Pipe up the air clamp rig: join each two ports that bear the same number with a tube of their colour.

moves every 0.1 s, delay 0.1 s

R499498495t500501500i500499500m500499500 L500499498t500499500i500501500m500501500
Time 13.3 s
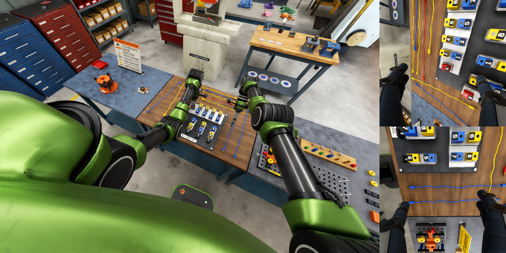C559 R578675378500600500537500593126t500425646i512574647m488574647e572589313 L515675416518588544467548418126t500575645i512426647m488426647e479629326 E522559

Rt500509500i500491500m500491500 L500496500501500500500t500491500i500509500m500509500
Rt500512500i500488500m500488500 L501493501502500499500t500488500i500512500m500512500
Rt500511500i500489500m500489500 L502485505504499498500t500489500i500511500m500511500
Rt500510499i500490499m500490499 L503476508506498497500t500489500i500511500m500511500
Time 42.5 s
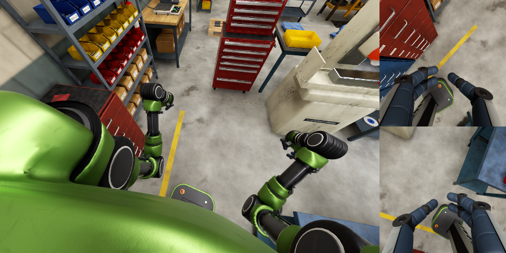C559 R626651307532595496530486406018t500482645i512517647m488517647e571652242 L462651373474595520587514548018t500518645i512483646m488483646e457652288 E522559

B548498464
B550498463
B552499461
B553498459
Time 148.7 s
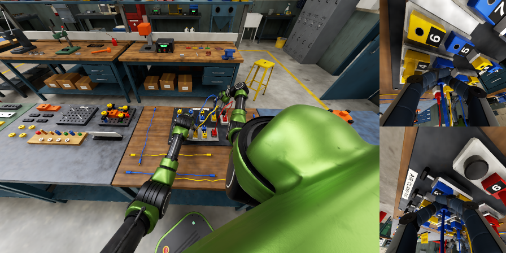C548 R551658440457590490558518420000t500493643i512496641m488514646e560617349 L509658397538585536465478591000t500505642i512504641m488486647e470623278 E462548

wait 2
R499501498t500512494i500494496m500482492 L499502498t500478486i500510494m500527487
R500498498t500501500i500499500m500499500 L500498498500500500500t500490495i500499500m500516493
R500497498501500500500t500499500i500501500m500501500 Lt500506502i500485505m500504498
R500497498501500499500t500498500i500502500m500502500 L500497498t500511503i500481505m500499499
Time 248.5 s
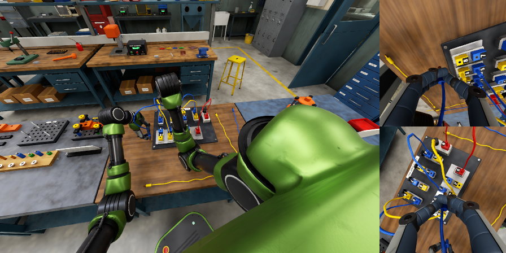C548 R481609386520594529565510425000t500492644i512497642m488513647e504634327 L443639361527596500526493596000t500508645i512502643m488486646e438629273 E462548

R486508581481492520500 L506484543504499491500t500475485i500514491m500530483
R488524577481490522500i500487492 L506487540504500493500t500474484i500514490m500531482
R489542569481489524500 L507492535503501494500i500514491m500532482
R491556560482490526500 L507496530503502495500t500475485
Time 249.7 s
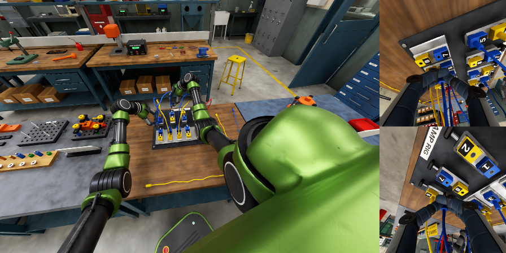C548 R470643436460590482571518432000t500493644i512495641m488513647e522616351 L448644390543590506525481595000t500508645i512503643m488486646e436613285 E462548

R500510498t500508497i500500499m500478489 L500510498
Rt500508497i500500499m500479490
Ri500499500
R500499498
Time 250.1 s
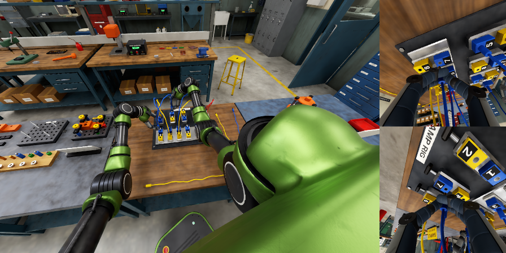C548 R470651436460590482571518432000t500491645i512498642m488513647e522617350 L448651390543590506525481595000t500508645i512503643m488487646e436614284 E462548

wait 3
L500498498
hold
hold
R500501498 L500503499500499500500
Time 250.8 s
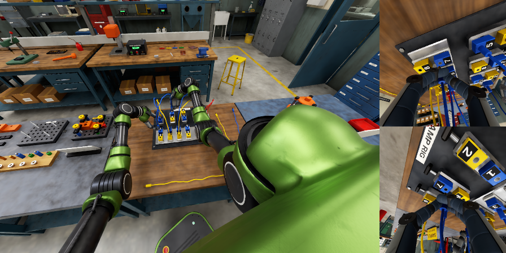C548 R470651436460590482571518432000t500491645i512498643m488513647e522617350 L448651390543590506525481595000t500508645i512503643m488487646e436614284 E462548

R500504499 L501508501
R500507499500501500500 L502510501
R500508499 L502508500
R499507498 L502505499
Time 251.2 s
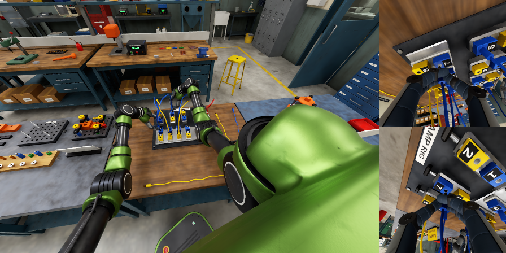C548 R470652436460590483571518431000t500491645i512498643m488513647e522618350 L448653390543590506524481595000t500508645i512503643m488487646e436614285 E462548

R499505497 L502504498
R498503497 L502503497
R498503497 L502503497
R498503497 L501503498
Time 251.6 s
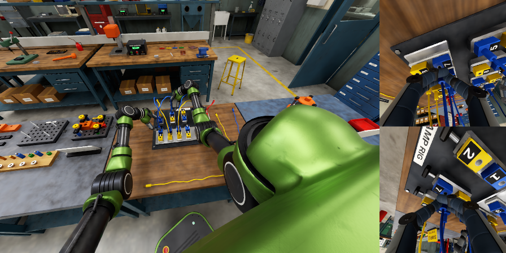C548 R470654436460590483570518431000t500491645i512498643m488513647e522618349 L449655390543590506524481595000t500508645i512503643m488487646e436614285 E462548

R498503497 L499503498
R499503498 L499502498t500490496
R500503498 L499501498
Lt500488494i500504498m500520491
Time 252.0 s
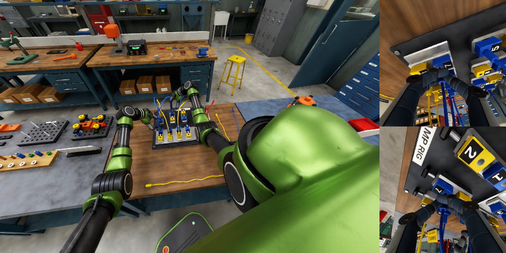C548 R469656436460590483570518431000t500491645i512497643m488512647e522619349 L449656390543590507524481595000t500508645i512503643m488487646e436614285 E462548

Rt500514494i500496497m500478489 Lt500485493i500506497m500522490
Rt500517492i500494496m500475487 Lt500482490i500509495m500524488
Rt500520490i500491495m500473486 Lt500479489i500511494m500527486
Rt500523487i500490494m500471484 Lt500476486i500512492m500529484
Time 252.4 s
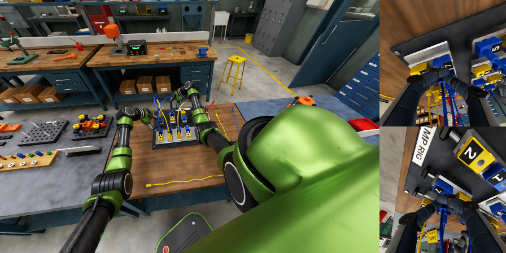C548 R469656436460590483570519431000t500491645i512497642m488512647e522619349 L449656391543590507524481595000t500508644i512504642m488487646e436614285 E462548

Rt500525485i500488492m500469482 Lt500474484i500514491m500531482
R500502498t500526484i500488492m500467481 L500501498
R500505498 L501504498
R499507498 L501506498t500475485m500532482
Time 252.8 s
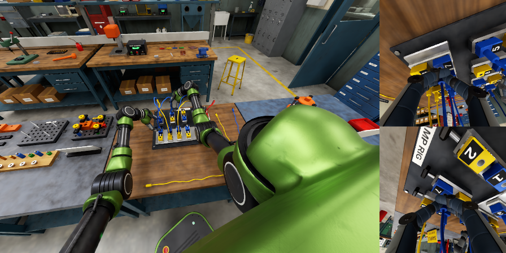C548 R469656436460590483570518431000t500492644i512495641m488513647e522619349 L449656391543590507524481595000t500507644i512505641m488486646e436614285 E462548

R499508498 L501507498
R499509499 L501508498
R499507499
Rt500524486
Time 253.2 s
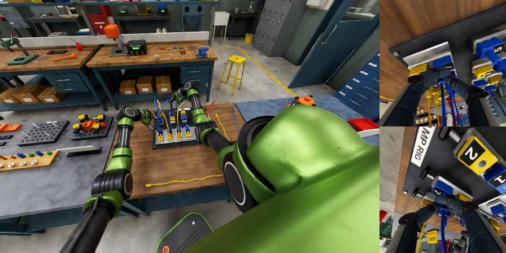C548 R469658437459590483570519431000t500493644i512495641m488513647e522619350 L449657391543590507524481595000t500507644i512505641m488486646e436614285 E462548

hold
hold
R500501498500500500500t500513494i500494497m500482492 L500500498t500487494i500507496m500517493
R500498498t500501500i500499500m500499500 L500497498t500501500i500501500m500501500
Rt500499500i500501500m500501500 Lt500501500i500499500m500499500
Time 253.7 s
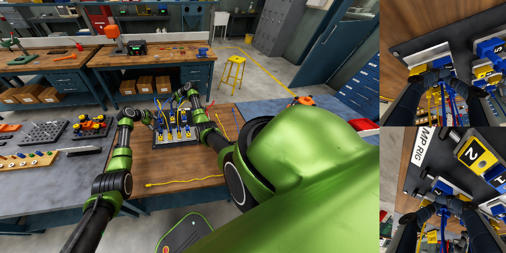C548 R469658437459590483570519431000t500492644i512495641m488513647e522619350 L449657391543590507524481595000t500507644i512505641m488486646e436614285 E462548

R499497498t500498500i500503500m500502500 L501497497500500501500t500502500i500497500m500498500
R499494497502500496500t500497500i500504500m500503500 L502493497500500505500t500503500i500496500m500497500
R498489496504500491500t500496500i500511502m500503499 L503489497499500509500t500504500i500489501m500496499
R497486495506500488500t500495501i500514504 L504486497498500513500t500505501i500486504m500496500
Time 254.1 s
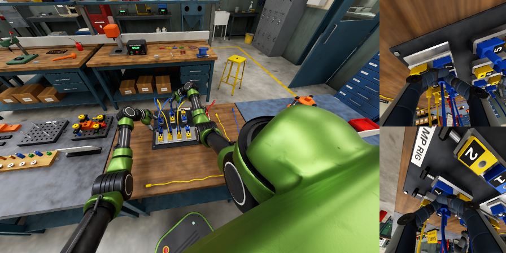C548 R469657436460590483570518431000t500490644i512497641m488516647e522619348 L449657390543590506524482595000t500510644i512503642m488484647e437615284 E462548

R497485496506500487500t500496501i500513504m500500499 L504486497497500514500t500504501i500486504m500499500
R498489497505500490500t500497501i500509503m500498500 L503490498t500503501i500490503m500503500
Ri500506502 L501494499499500506500m500504500
Li500497501
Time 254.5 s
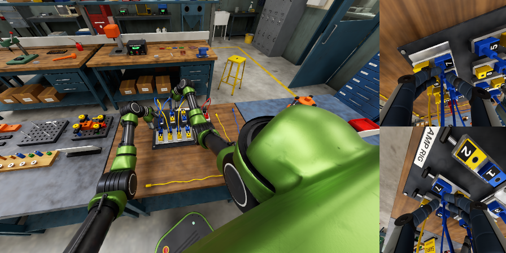C548 R468653435472595489572513432013t500485645i512512645m488517646e519620347 L450653390529596504527488596013t500515645i512488645m488481646e441614285 E462548

Rt500499500 Lt500501500
R500499498
Ri500501500 Li500499500
hold
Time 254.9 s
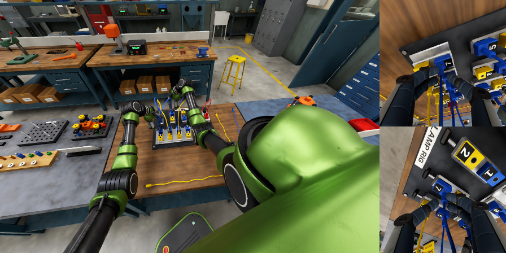C548 R468653435474596490573512432015t500484645i512515646m488516647e518620347 L450652390527596504527489596014t500516645i512485646m488484646e441614285 E462548

hold
Rt500504500i500496500m500496500 L500500497t500496500i500504500m500504500
R500500498499500500500m500495500 L500501497500501499500t500495500
Rt500505500i500496500m500495500 Li500504500m500505500
